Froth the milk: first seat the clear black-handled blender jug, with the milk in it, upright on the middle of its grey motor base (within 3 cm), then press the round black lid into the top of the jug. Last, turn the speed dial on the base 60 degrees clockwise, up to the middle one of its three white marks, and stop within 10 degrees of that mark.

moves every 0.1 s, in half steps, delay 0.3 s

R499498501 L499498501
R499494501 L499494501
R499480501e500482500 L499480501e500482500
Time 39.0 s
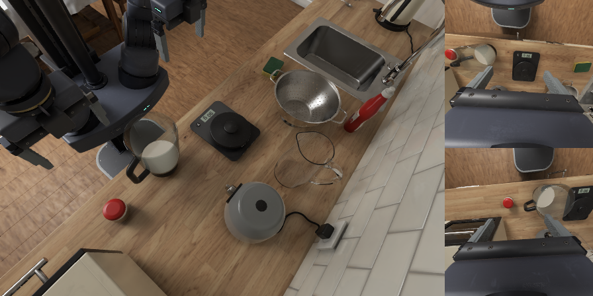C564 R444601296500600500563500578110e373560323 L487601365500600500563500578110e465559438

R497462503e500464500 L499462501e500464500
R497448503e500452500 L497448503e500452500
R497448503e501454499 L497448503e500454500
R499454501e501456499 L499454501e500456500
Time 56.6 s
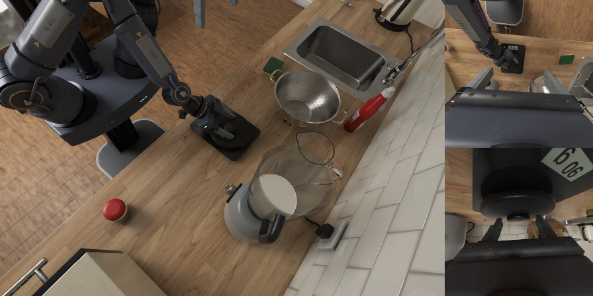C564 R527670351577563494507500600072e437576386 L507587378500600500563500578110e466546441

R497498500500502500460
R497498500500502500460
R497498500500500500460
hold
R497498500501500499460
R497498500501500499460
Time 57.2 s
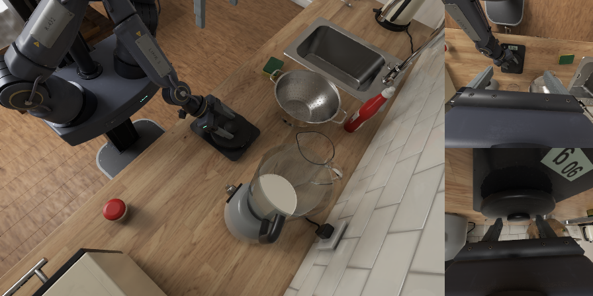C564 R526670351577563494508500600072e437576386 L507587378500600500563500578110e466546441

R497498500500500500490
R497498500500500500490
R497486500500500500490
R496464499
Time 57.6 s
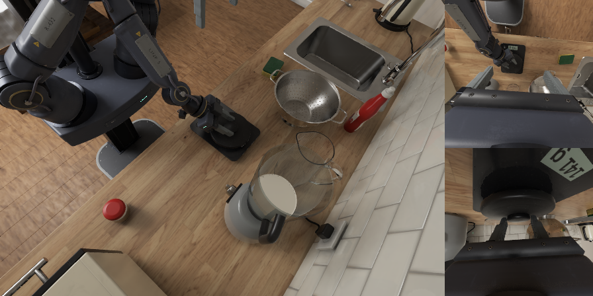C564 R526670351578563494508500600050e437576386 L507587378500600500563500578110e466546441

R496440493
R493420484501504499500
R491406472e450430436
R489396463500506500500e443424412
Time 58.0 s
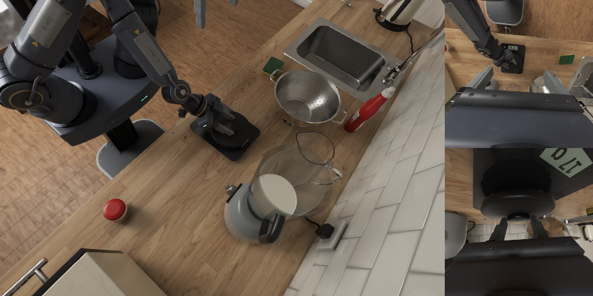C564 R526667351577563494508500600050e436573384 L508587378500600500563500578110e466546441

R489390455500508500500e436424380
R489390455500508500500e433436357
R491388452499508499500e432454347
R491384455500508500500e435472364
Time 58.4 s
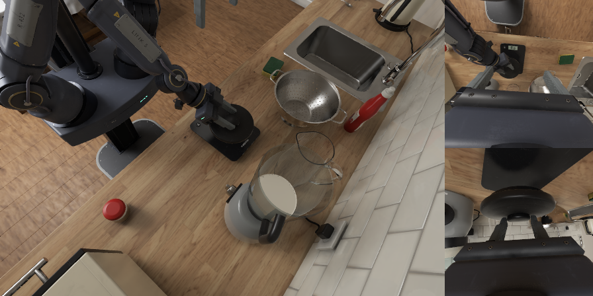C564 R525650346577563492511500599050e426559371 L507587378500600500563500578110e466546441

R494382455499508499500e442486397
R494386460500508500500e453492431
R501388462500510500500
R504386462501510499500
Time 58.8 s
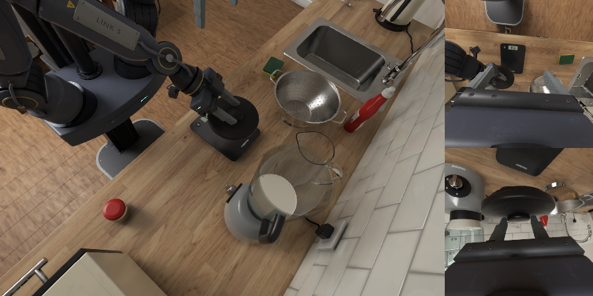C564 R524627336577563487517500599050e412549343 L507587378500600500563500578110e466546441

R510390462501508499500
R514390460500508500500
R521392453499510499500
R530400448499510499500
